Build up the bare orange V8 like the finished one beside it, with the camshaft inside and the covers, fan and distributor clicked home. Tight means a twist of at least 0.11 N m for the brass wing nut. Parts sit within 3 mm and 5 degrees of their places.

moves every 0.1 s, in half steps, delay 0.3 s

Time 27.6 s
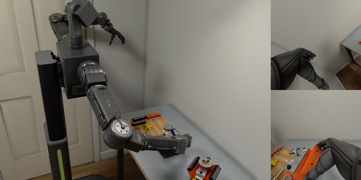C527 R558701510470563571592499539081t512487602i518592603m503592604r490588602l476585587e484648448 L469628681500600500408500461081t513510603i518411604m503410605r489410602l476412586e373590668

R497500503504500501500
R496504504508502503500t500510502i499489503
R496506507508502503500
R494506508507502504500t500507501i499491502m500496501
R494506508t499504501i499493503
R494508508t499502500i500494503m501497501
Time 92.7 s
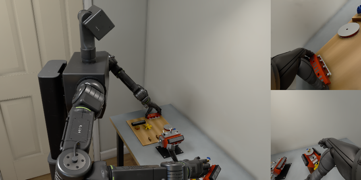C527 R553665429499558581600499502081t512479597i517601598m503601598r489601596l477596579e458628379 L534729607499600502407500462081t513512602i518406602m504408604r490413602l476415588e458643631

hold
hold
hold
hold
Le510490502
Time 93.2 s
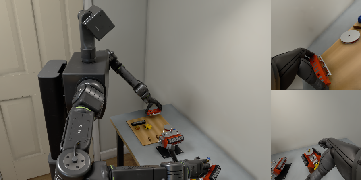C527 R553665429499558581600499502081t512479597i517601598m503601598r489601596l477596579e458628379 L534720607499600502407500462081t512513602i518406602m503408604r490414602l476415588e458638633

Le518482504
Le524476504
L499498502e524476504
Le525478502
Le522482501
Le522480501
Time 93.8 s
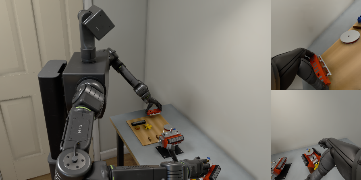C527 R553665429499558581600499502081t512479597i517601598m503601598r489601596l477596579e458628379 L534720607499600502407500462081t512513602i518406602m503408604r490414602l476415588e461635634

Le522480501
Le522480501
Le522482499
Le522482499
hold
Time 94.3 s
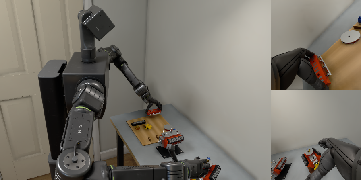C527 R553665429499558581600499502081t512479597i517601598m503601598r489601596l477596579e458628379 L534720607499600502407500462081t512513602i518406602m503408604r490414602l476415588e465630634

hold
hold
hold
L500488496501506503500t500491502i499514504m500505501
L500478489503514508500
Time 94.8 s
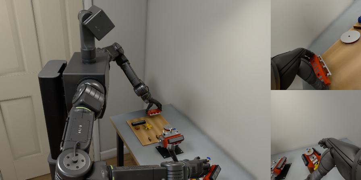C527 R553665429499558581600499502081t512479597i517601598m503601598r489601596l477596579e458628379 L534720607499600502407500462081t512513602i518406602m503408604r490414602l476415588e469627634

L504474476504528515500
L506476463505544522500
L510480454506554527500
L509482451507560529500e539490491
L509484451506560531500
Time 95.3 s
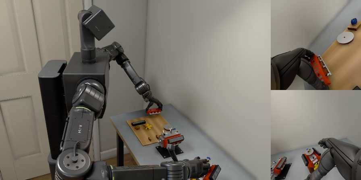C527 R553665429499558581600499502081t512479597i517601598m503601598r489601596l477596579e458628379 L535717604494600504404495472081t513513602i517407603m503408604r490414602l476415588e469626635

L509486451506562531500
L509486449506562531500
L508486449507562529500
L505484450504564526500
L505486450501564522500
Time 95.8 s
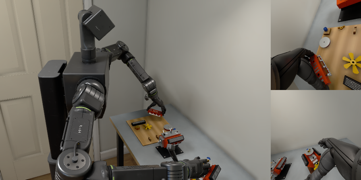C527 R553665429499558581600499502081t512479597i517601598m503601598r489601596l477596579e458628379 L536714594475596516405473516081t513513602i517407603m503408604r490414602l476415588e476624633

L504486451495566515500t498491502i500513504
L503486453491566509500
L502484457487566505500e525492487
L501484459483566503500e523492488
L503486460479566502500e520494489
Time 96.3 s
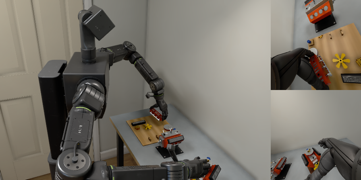C527 R553665429499558581600499502081t512479597i517601598m503601598r489601596l477596579e458628379 L538711583471591531429458557081t512513602i518407603m503408604r490414602l476415588e488623628

L503486460480566500500
L503486460480566500500
L500486461480566500500t500491502
L502486461479566497500
L502486461478566495500
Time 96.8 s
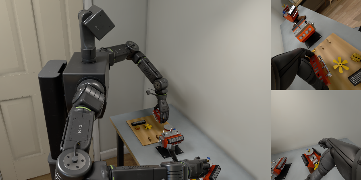C527 R553665429499558581600499502081t512479597i517601598m503601598r489601596l477596579e458628379 L539708574485594530468466589081t512513602i518407603m503408604r490414602l476415588e493621626

L502488461477564492500
L502486461474562489500
L501488463471560483500e508514492
L500486465469558477500e502514496
L499488467466554474500e496516500
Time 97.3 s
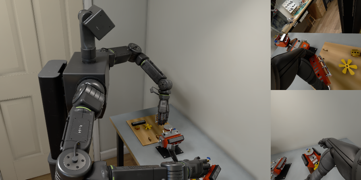C527 R553665429499558581600499502081t512479597i517601598m503601598r489601596l477596579e458628379 L540705565501598518515482597081t512513602i518407603m503408604r490414602l476415588e497624623

L501488468464552473500t501491502i499514504e496520498
L501490468464552473500
L503490469465552471500
L501490468465552471500
L503490469465552471500
